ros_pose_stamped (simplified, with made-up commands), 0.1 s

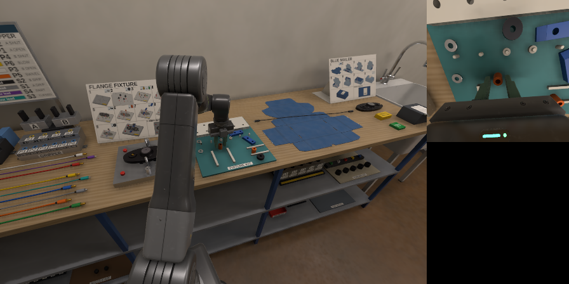R 519 -383 37, 0 0 -100, -17 -98 0, 32. Camera -92 -40 627, 69 -35 -63, -45 -89 0
pose: {position: {x: 0.5186, y: -0.3830, z: 0.0372}, orientation: {x: -0.996, y: 0.087, z: 0.000, w: 0.000}}
gripper: {position: 0.0324}

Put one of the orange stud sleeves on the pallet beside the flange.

pose: {position: {x: 0.5186, y: -0.3830, z: 0.0373}, orientation: {x: -0.996, y: 0.087, z: 0.000, w: 0.000}}
gripper: {position: 0.0091}
